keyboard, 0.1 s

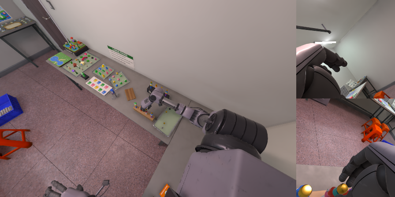R -16 821 360, 1 100 1, -93 1 -36, 21, tips 15 28 124, 22 65 125, 5 65 125, -11 40 66, -27 38 59. L -378 599 -125, -77 61 19, 58 79 -19, 96, tips 15 12 123, 26 -105 124, 5 -106 125, -16 -106 122, -40 -102 103. Base. Camera 983, 0 87 50, 100 0 0

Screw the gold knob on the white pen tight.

R> q11
